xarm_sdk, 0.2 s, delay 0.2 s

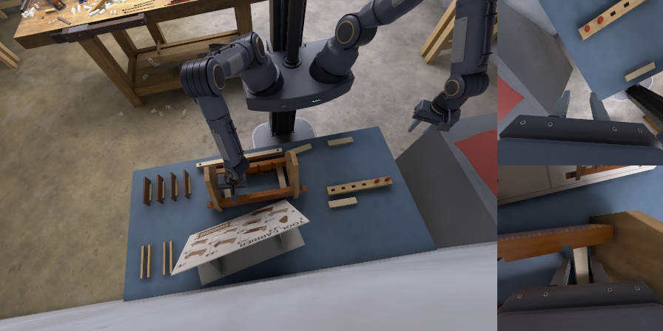R 458 -377 27, 0 -32 -95, -1 -95 32, 38. L 421 358 191, 0 0 -100, -58 -82 0, 38. Base. Camera 794 -241 947, -43 -3 -90, 15 98 -10
right.set_servo_cartesian([457.7, -377.1, 26.6, 161.1, 0.0, -0.3])
right.set_gripper_position(292)
left.set_servo_cartesian([421.4, 358.2, 191.4, 179.8, 0.2, -35.2])
left.set_gripper_position(292)
base.move(0.0, 0.0, 0.0)

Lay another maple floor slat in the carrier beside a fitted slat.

right.set_servo_cartesian([451.7, -354.9, 63.0, 162.0, -0.3, 2.7])
left.set_servo_cartesian([421.3, 358.3, 191.4, 179.8, 0.1, -35.2])
